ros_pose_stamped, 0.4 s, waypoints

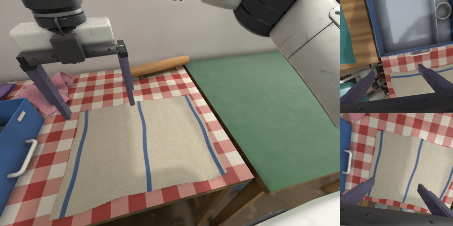R 438 41 162, 0 0 -100, 0 -100 0, 128. L 345 255 163, 0 0 -100, 99 -12 0, 128. Base. Head -19 45. Camera 147 -26 391, 67 -23 -71, -33 -95 0
right_pose: {position: {x: 0.4383, y: 0.0406, z: 0.1623}, orientation: {x: 1.000, y: 0.000, z: 0.000, w: 0.001}}
right_gripper: {position: 0.1280}
left_pose: {position: {x: 0.3450, y: 0.2550, z: 0.1627}, orientation: {x: 0.750, y: 0.662, z: 0.000, w: 0.001}}
left_gripper: {position: 0.1280}
base: {forward: 0.0000, left: 0.0000, turn_left: 0.000}
head: {pan: -0.331, tilt: 0.784}

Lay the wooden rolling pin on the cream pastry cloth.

right_pose: {position: {x: 0.4385, y: 0.0399, z: 0.1626}, orientation: {x: 1.000, y: 0.000, z: 0.000, w: 0.000}}
left_pose: {position: {x: 0.3451, y: 0.2545, z: 0.1628}, orientation: {x: 0.750, y: 0.662, z: 0.001, w: 0.000}}
base: {forward: 0.0000, left: 0.0000, turn_left: -0.047}
